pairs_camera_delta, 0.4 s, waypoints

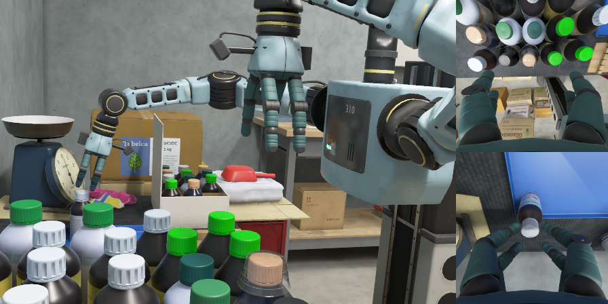R -373 78 1243, -33 94 9, 24 18 -95, 32, tips 19 -24 131, 19 24 131, -19 24 131, -19 -24 131. L 59 -24 657, -5 98 18, -21 -18 96, 112, tips 19 66 131, 19 -66 131, -19 -66 131, -19 66 131. Base. Camera 1226, 6 -98 -18

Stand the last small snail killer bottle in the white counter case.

R: position x=-12 y=+2 z=-1 rotation rx=+0.1 ry=+0.0 rz=+0.8 grip=-1 index index_x=+0 index_y=+0 index_z=+0 middle middle_x=+0 middle_y=+0 middle_z=+0 ring ring_x=+0 ring_y=+0 ring_z=+0 | L: position x=+1 y=+0 z=+0 rotation rx=+0.1 ry=+0.0 rz=-0.1
